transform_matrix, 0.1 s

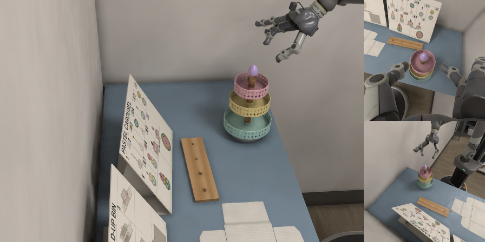R 565 -112 358, 60 39 -70, 60 -80 8, 78, tips 0 -51 176, 30 121 160, 0 50 178, -30 124 157. Base. Camera 337 1482 1245, 26 -75 -61, -94 -34 1
matrix: 0.526 0.598 0.604 0.565 0.463 -0.798 0.387 -0.112 0.714 0.076 -0.696 0.358; gripper: 0.078; thumb: 0.000 -0.051 0.176; index: 0.030 0.121 0.160; middle: 0.000 0.050 0.178; ring: -0.030 0.124 0.157
base: 0.000 0.000 0.000

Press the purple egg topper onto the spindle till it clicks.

matrix: 0.527 0.601 0.601 0.564 0.464 -0.796 0.389 -0.112 0.712 0.074 -0.698 0.359; gripper: 0.079; thumb: 0.000 -0.053 0.176; index: 0.030 0.124 0.157
